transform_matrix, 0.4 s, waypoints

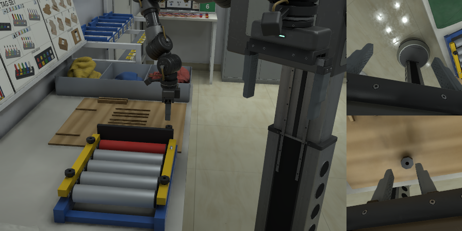R 113 -459 78, -1 0 -100, -70 -71 1, 42. L 564 288 472, 0 0 -100, 0 -100 0, 110. Base. Camera 1097 597 691, -64 -66 -39, -73 68 3
right matrix: 0.712 -0.703 -0.006 0.113 -0.703 -0.712 -0.003 -0.459 -0.002 0.007 -1.000 0.078; gripper: 0.042
left matrix: 1.000 0.000 -0.001 0.564 0.000 -1.000 0.000 0.288 -0.001 0.000 -1.000 0.472; gripper: 0.110
base: 0.000 0.000 0.000

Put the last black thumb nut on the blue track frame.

right matrix: 0.712 -0.703 -0.002 0.105 -0.703 -0.712 -0.004 -0.459 0.002 0.004 -1.000 0.022
left matrix: 1.000 0.000 0.000 0.564 0.000 -1.000 0.000 0.288 0.000 0.000 -1.000 0.472
